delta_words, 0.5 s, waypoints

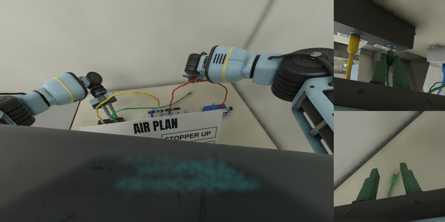R 162 439 541, 22 79 57, 93 0 -37, 40. L -279 497 304, 46 58 -68, 84 -3 54, 12. Base. Head 6 55. Camera 573, 0 82 57, 100 0 0

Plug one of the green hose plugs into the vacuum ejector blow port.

R down 1 away 1 L right 7 down 2 near 2 tipaway 1 close 12 B500500500
